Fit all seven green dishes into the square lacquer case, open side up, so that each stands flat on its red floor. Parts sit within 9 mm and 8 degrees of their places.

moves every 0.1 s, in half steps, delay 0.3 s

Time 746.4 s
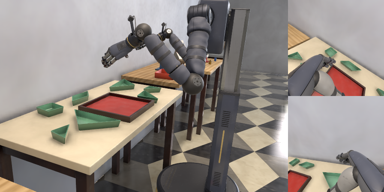C517 R503556699463563432408488539096t515488623i521606624m504606625r487607622l472604602e596581693 L466554562485566574591481536096t515512623i521394624m504394625r487393622l472396602e555572520

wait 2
Ri501500500r500489501l500498501
Ri502500500m501500500r500458494l502476507
Rm502500500r502437467l506446496
Rm502500500r503451448l507440468
Ri501500500l505463455
Rl501490466
hold
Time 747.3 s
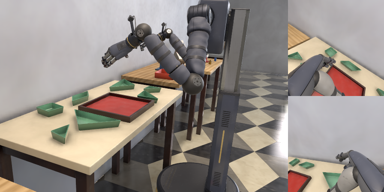C517 R503556699463563432408488539096t515488623i523606624m506606625r489542589l477548596e596581693 L466554562485566574591481536096t515512623i521394624m504394625r487393622l472396602e555572520

Rr500500498l500502495
Rr500501496l501501497
Rr500501496 Li501500500r500511501l500502501
Rr500500498l500500499 Li502500500m501500500r500542494l502524507
Rr500500499 Li502500500m502500500r502563467l506554496
Lr503549448l507560468
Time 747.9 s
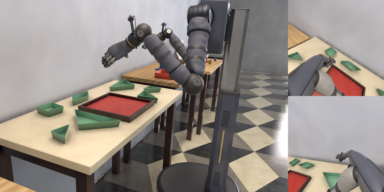C517 R503556699463563432408488539096t515488623i524605624m506606625r490540567l479539560e596581693 L466554562485566574591481536096t515512623i521394624m504394625r487396622l472396603e555572520

Ll505537455
Ll501510466
hold
Lr500500498l500498495
Lr500499496l501499497 B500500505
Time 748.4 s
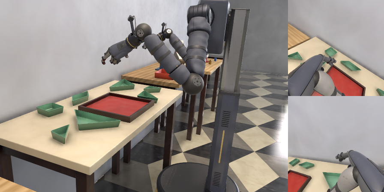C517 R503556699463563432408488539096t515488623i524605624m506606625r490540566l479539560e596581693 L466554562485566574591481536096t515512623i523394624m506394625r490460571l479462566e555572520

B500500517
Lr500500498l500500499 B500500533
R499500496 L501500496r500500499 B500500547
B500500558
B500500566
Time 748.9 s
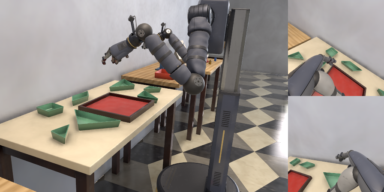C517 R500557696466563431407488536096t515488623i524605624m506606625r490540566l479539560e592581693 L468554558482566573590481539096t515512623i523394624m506394625r490460567l479461560e559572518

R499498498 L502500499 B500500569
L502500499 B500500567
B500500561
B500500552
R501500502 B500500539
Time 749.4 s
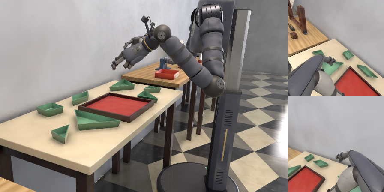C517 R482556670483563425401489513096t515488623i524605624m506606625r490540566l479539560e572581688 L484554527466566567578481559096t515512623i523394624m506394625r490460566l479461560e583572511

L499500503 B500500524
B500500509
R502502506 L498498505 B500500502
B500500501
B500500503
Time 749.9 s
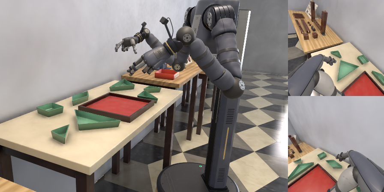C517 R474556651495564423401488497096t515488623i524605624m506606625r490540566l479539560e562581684 L498554511456566561568481570096t515512623i523394624m506394625r490460566l479461560e596572510

R499498498 B500500505
B500500507
B500500509
L500500500 B500500510
B500500511
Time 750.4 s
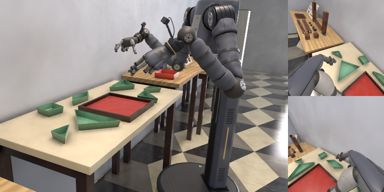C517 R474556650496563423401488496096t515488623i524605624m506606625r490540566l479539560e561581684 L499554510455566560567481571096t515512623i523394624m506394625r490460566l479461560e597572509

B500500512
R500500500 B500500513
B500500514
B500500515
B500500515
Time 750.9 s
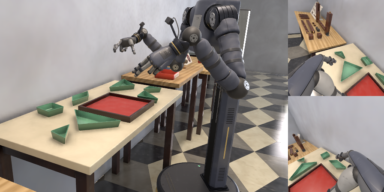C517 R472556645499563423401488492096t515488623i524605624m506606625r490540566l479539560e558581682 L503554506452566558565481574096t515512623i523394624m506394625r490460566l479461560e602572509

B500500516
B500500517
B500500517
B500500517
B500500517
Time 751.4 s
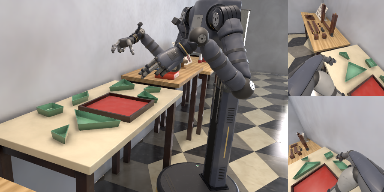C517 R470556636504563423402488486096t515488623i524605624m506606625r490540566l479539560e554581679 L510554500449566555560481578096t515512623i523394624m506394625r490460566l479461560e608572510

B500500517
B500500517
B500500517
B500500517
B500500516
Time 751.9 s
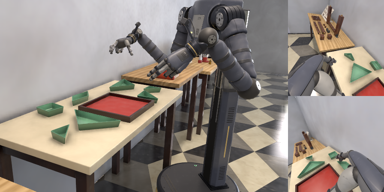C517 R469556628509563423403488479096t515488623i524605624m506606625r490540566l479539560e549581676 L518554494445566551554481582096t515512623i523394624m506394625r490460566l479461560e614572511

B500500515
B500500514
B500500513
B500500513
B500500512
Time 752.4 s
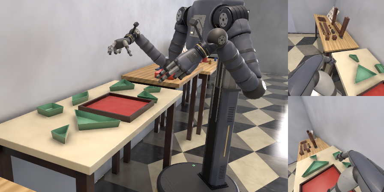C517 R468556620514563424404488473096t515488623i524605624m506606625r490540566l479539560e545581673 L525554489442566548549481585096t515512623i523394624m506394625r490460566l479461560e620572512

B500500510
B500500508
B500500507
B500500506
B500500505
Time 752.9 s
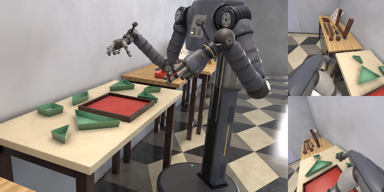C517 R468556614517564425406488469096t515488623i524605624m506606625r490540566l479539560e542581671 L530554486440566546546481587096t515512623i523394624m506394625r490460566l479461560e625572513

B500500504
hold
hold
hold
hold
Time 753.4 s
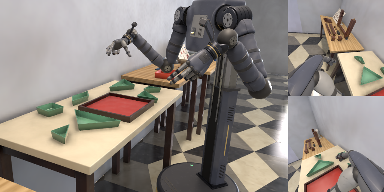C517 R468556612518564425406488468096t515488623i524605624m506606625r490540566l479539560e541581670 L532554485439566545544481588096t515512623i523394624m506394625r490460566l479461560e626572513

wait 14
B499500500
B491500500
B476500501
B462500501
B453500501
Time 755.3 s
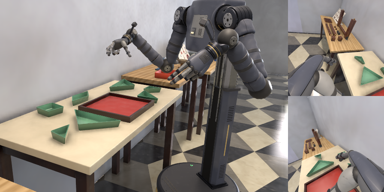C517 R468557612518564425406489468096t515488623i524605624m506606625r490540566l479539560e543581670 L533555486440566545544481588096t515512623i523394624m506394625r490460566l479461560e627572514

B450500501
B455500501
B467500501
B483500501
hold
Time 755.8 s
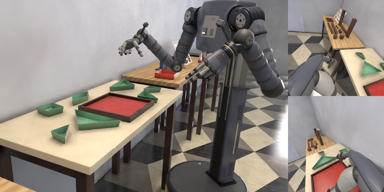C517 R490556621518563425406488467096t515488623i524605624m506606625r490540566l479539560e565581679 L555554494439566544544482588096t515512623i523394624m506394625r490460566l479461560e650572523

hold
hold
hold
hold
hold
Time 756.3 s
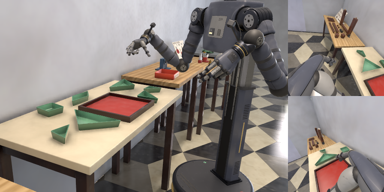C517 R495557623519564425406489467096t515488623i524605624m506606625r490540566l479539560e569581681 L560554496439566544544481588096t515512623i523394624m506394625r490460566l479461560e654572525

hold
hold
B500500504
B500500516
B500500532
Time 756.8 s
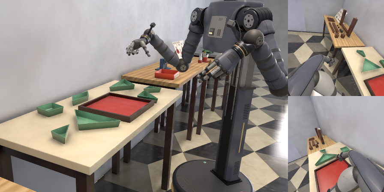C517 R495556623518563425406488467096t515488623i524605624m506606625r490540566l479539560e569581681 L560554496439566544544481588096t515512623i523394624m506394625r490460566l479461560e654572525

R501500497 L503500497 B500500546
R501500496 B500500557
R501500496 B500500565
L503500501 B500500569
B500500569
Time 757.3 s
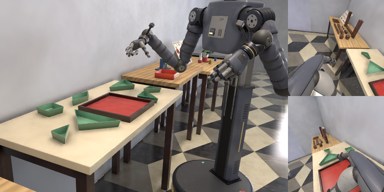C517 R496557609526563427410488457096t515488623i524605624m506606625r490540566l479539560e561581673 L574554490435566537534481592096t515512623i523394624m506394625r490460566l479461560e667572529

B500500566
B500500559
B500500549
B500500536
R499500503 L498500501 B500500522
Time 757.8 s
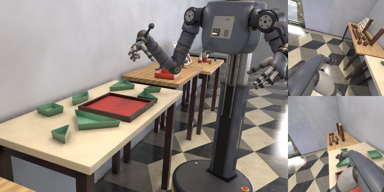C517 R503557575544563437424489436096t515488623i524605624m506606625r490540566l479539560e550581654 L610554481427566519509481598096t515512623i523394624m506394625r490460566l479461560e689572543

L496500501 B501500508
R497500503 B505500500
L496498499 B513500498
R497502499 L497500497 B521500498
B529500499
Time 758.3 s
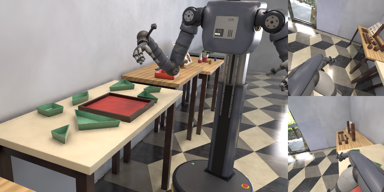C517 R508556563550564441431488429096t515488623i524605624m506606625r490540566l479539560e547581648 L623554480426566512500481598096t515512623i523394624m506394625r490460566l479461560e694572547

B537500499
B544500499
B549500499
B554500499
B560500499
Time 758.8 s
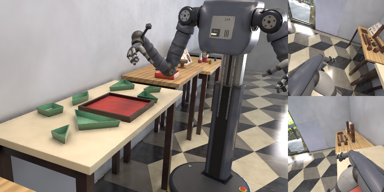C517 R496556551550563441431488429096t515488623i524605624m506606625r490540566l479539560e536581635 L611554466426566512500481598096t515512623i523394624m506394625r490460566l479461560e682572533

B564500499
B566500499
B568500499
B569500499
B569500499
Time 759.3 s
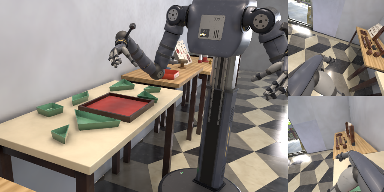C517 R476556528550563441430488429096t515488623i524605624m506606625r490540566l479539560e514581610 L591554444426566513500481598096t515512623i523394624m506394625r490460566l479461560e660572508

B568500499
B567500499
B564500499
B560500499
B555500499
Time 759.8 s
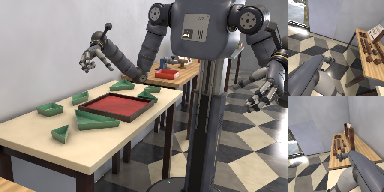C517 R448557497550564441430489429096t515488623i524605624m506606625r490540566l479539560e489581582 L563554412426566513501481598096t515512623i523394624m506394625r490460566l479461560e635572479

B550500499
B544500499
B537500500
B530500500
B523500500
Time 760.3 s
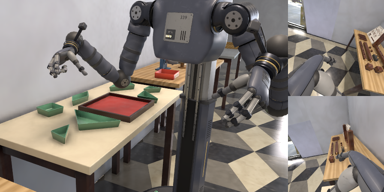C517 R428557475549564441430489430096t515488623i524605624m506606625r490540566l479539560e470581560 L542554389426566513501481598096t515512623i523394624m506394625r490460566l479461560e615572456

B515500500
hold
B501500497
B500500491
B500500483
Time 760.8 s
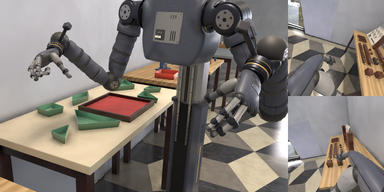C517 R421557467549564441430489430096t515488623i524605624m506606625r490540566l479539560e462581551 L535554381426566514501481598096t515512623i523394624m506394625r490460566l479461560e607572448

B500500475
L496502499 B500500468
R499500503 L496500501 B500500462
B500500455
B500500449
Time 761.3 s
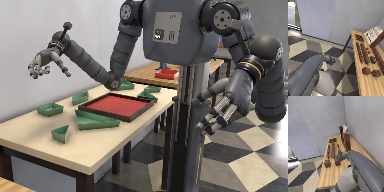C517 R418557476545564437425489435096t515488623i524605624m506606625r490540566l479539560e465581557 L525554382427566519508481598096t515512623i523394624m506394625r490460566l479461560e602572443

B500500443
R498500501 B500500438
L498500501 B500500433
B500500429
R501500502 B500500426
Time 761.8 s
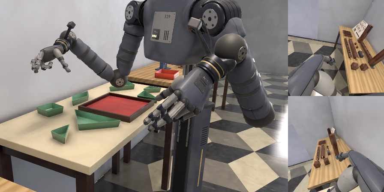C517 R411557502531564429413489452096t515488623i524605624m506606625r490540566l479539560e473581572 L496554388433566533528481594096t515512623i523394624m506394625r490460566l479461560e584572432

B500500423
B500500421
B500500419
B500500418
B500500418
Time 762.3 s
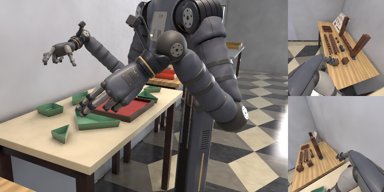C517 R410557540509564423403488479096t515488623i524605624m506606625r490540566l479539560e491581589 L460554407445566551554481582096t515512623i523394624m506394625r490460566l479461560e556572424

B500500419
B500500420
B500500421
B500500424
B500500428
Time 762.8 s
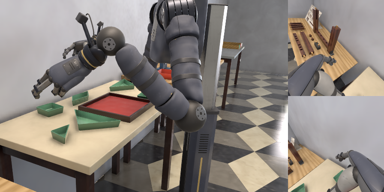C517 R423557580485563424401488510096t515488623i524605624m506606625r490540566l479539560e514581601 L428554438464566566577481561096t515512623i523394624m506394625r490460566l479461560e525572424

B500500432
B500500436
B500500442
B500500447
B500500453
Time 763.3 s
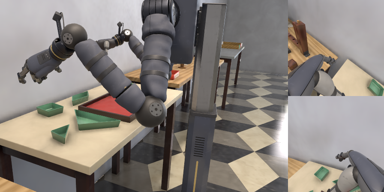C517 R441557608467563430407488534096t515488623i524605624m506606625r490540566l479539560e536581606 L410554469481566573590481540096t515512623i523394624m506394625r490460566l479461560e499572432

B500500460
R499498498 B500500467
L501500497 B500500473
R499500498 B500500480
B500500488
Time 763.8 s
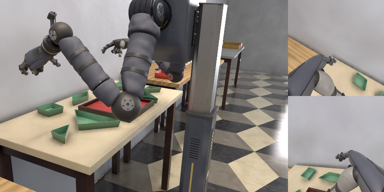C517 R459556625454563438415488552096t515488623i524605624m506606625r490540566l479539560e551581605 L402554495496566575596481522096t515512623i523394624m506394625r490460566l479461560e484572440

R497500499 L499500498
hold
L499500498
hold
hold
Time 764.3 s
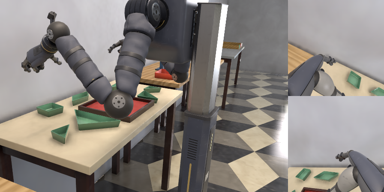C517 R463556629451563440417488555096t515488623i524605624m506606625r490540566l479539560e554581605 L401554500499566575597481518096t515512623i523394624m506394625r490460566l479461560e481572442

hold
R501504496496502495500t500508501i500489501m500492500
R502510493490504489500t500512501i500485501m500488500
R502516489484504484500t500513501i500487500m500488500
R504520486483506481500t500512500i500489500m500488500
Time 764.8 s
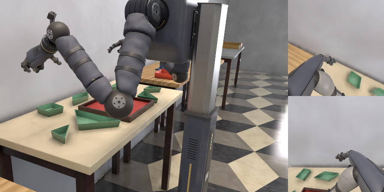C517 R463557628452563439418492556092t515493624i524598626m506601625r490540566l479539560e554581605 L401554500499566575597481518096t515512623i523394624m506394625r490460566l479461560e481572442

R505522485481510477500t500513500i500488500m500488500
R507526485478512474500t500512500i500488500m500488500
R509528484478512474500t500512500i500488500m500488500
R510528486480514473500t500510500i500488500m500488500
R512528487482516472500t500509500i500488500m500488500
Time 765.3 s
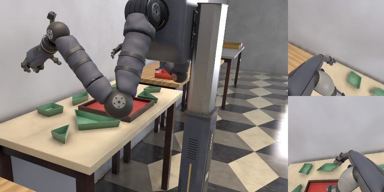C517 R465563624460560431424520562052t515513624i524578625m506582625r490540566l479539560e553581605 L401554500499566575597481518096t515512623i523394624m506394625r490460566l479461560e481572442

R513530489482516472500t500509500i500494500m500489500
R514530491482516472500t500509500i500496500m500495500e514496510
R516532492484518472500t500504500m500496500e523494517
R517532494486520473500i500499500m500499500e529492524
R517530494488522472500t500504499i500497499m500496499r500500499l500500499e537488534
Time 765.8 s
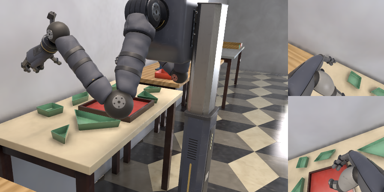C517 R468571620464557427441547566025t515526625i524565626m506566625r490540566l479539560e554581605 L401554500499566575597481518096t515512623i523394624m506394625r490460566l479461560e481572442

R520532495490522472500t500502500i500500499m500499500r499500500l501500500e541482539
R522532496491524474500i500501500r499500500e538482535
R523532498491524474500r500500501e530486525
R525532498491524474500e526482527
R525532500493526475500e531476534
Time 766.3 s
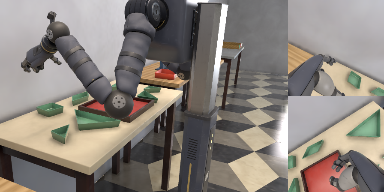C517 R474581619463559429474567569019t515529624i524564625m506564625r490540566l479539560e564577613 L401554500499566575597481518096t515512623i523394624m506394625r490460566l479461560e481572442

R526530501496526476500e533474539
R529530505498528475500r500500499e526476531
R532530506500528475500e521480524
R534530505500528477500e521474531
R534528505500528477500e523468536
